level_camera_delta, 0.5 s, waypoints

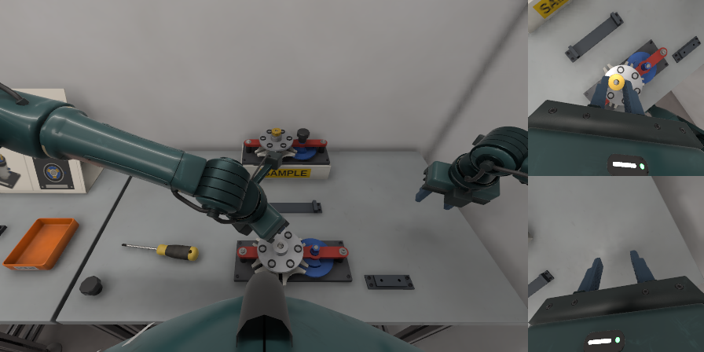R 397 440 350, 12 95 29, 93 0 -38, 50. L 19 422 278, 35 88 31, 64 2 -77, 27. Base. Head 0 46. Camera 566, 0 72 70, 100 0 0

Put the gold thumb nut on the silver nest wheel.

R501507500500500499500 L511520478500504500473 B500500500 E500500
